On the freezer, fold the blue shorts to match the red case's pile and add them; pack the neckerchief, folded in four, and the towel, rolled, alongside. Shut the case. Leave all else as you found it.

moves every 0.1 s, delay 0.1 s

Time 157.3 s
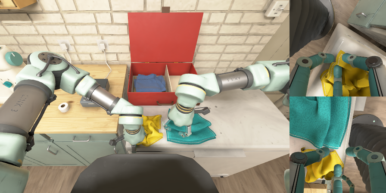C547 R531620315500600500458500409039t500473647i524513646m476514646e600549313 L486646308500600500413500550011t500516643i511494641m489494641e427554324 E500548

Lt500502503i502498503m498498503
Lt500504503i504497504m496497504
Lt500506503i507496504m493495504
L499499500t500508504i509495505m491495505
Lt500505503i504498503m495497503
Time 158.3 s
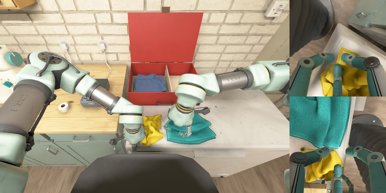C547 R531620315500600500458500409039t500473647i524513646m476514646e600549313 L486645309500600500413500550014t500516645i512493644m487492644e427553325 E500548

Lt500501501i500500501m499500501
Lt500498500i497502499m503502499
L499500499
Lt500493498i492505496m508505496
L499500500t500492496i489506494m510506494
Lt500494497i491505495m508505495
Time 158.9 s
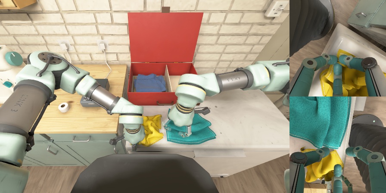C547 R531620315500600500458500409039t500473647i524513646m476514646e600549313 L486646309500600500413500550003t500511644i507496643m492496643e427554325 E500548

Lt500490495i487508491m513507492
L500499500i486508491
Lt500483490i479512483m521512484
Lt500481488i477513481m523513481
Li476514481m524513481
L499499500
hold
Lt500481488i477514480m523514481
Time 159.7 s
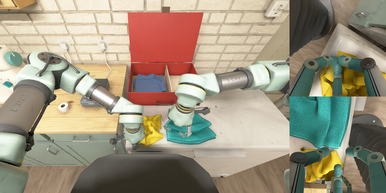C547 R531620315500600500458500409039t500473647i524513646m476514646e600549313 L486646309500600500413500550000t500509643i505496643m494496643e426554324 E500548

L500500500
hold
L500500500
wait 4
L499498499
L498494499
L497489499
L495485500
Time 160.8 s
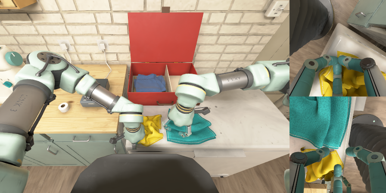C547 R531620315500600500458500409039t500473647i524513646m476514646e600549313 L486645310500600500413500550000t500509643i505496643m494496642e426553324 E500548

L493482500
L490482500
L490485500
hold
hold
